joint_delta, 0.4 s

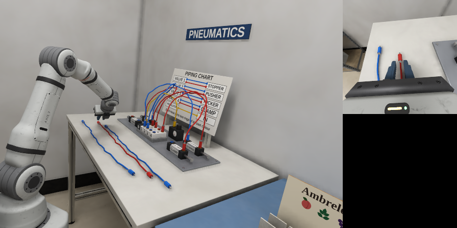R joints -5 18 105 63 41 83, 639 179 871, 41 62 -67, 84 -54 1, 20. Torso joints 253. Base. Camera -343 -658 1240, 90 37 -24, 40 -91 11

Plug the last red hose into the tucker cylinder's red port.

R469550468520476493500 B500500500
